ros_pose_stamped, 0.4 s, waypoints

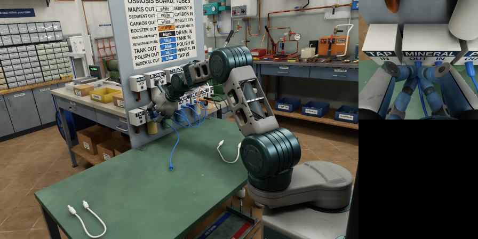R 760 1 156, 73 -2 -69, -50 -69 -52, 7, tips 0 -13 158, 10 0 157, 0 14 160, -13 0 160. Base. Camera -109 712 538, 67 -66 -34, -72 -69 -8
pose: {position: {x: 0.7600, y: 0.0010, z: 0.1555}, orientation: {x: -0.844, y: 0.362, z: -0.368, w: 0.148}}
gripper: {position: 0.0073}
thumb: {thumb_x: 0.0000, thumb_y: -0.0125, thumb_z: 0.1575}
index: {index_x: 0.0098, index_y: 0.0000, index_z: 0.1570}
middle: {middle_x: 0.0000, middle_y: 0.0138, middle_z: 0.1595}
ring: {ring_x: -0.0129, ring_y: 0.0000, ring_z: 0.1595}
base: {forward: 0.0000, left: 0.0000, turn_left: 0.000}

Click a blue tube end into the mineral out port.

pose: {position: {x: 0.7628, y: 0.0009, z: 0.1535}, orientation: {x: -0.841, y: 0.365, z: -0.369, w: 0.149}}
gripper: {position: 0.0000}
thumb: {thumb_x: 0.0000, thumb_y: -0.0160, thumb_z: 0.1563}
index: {index_x: 0.0157, index_y: 0.0000, index_z: 0.1559}
middle: {middle_x: 0.0000, middle_y: 0.0125, middle_z: 0.1559}
ring: {ring_x: -0.0113, ring_y: 0.0000, ring_z: 0.1560}
base: {forward: 0.0001, left: 0.0000, turn_left: 0.000}
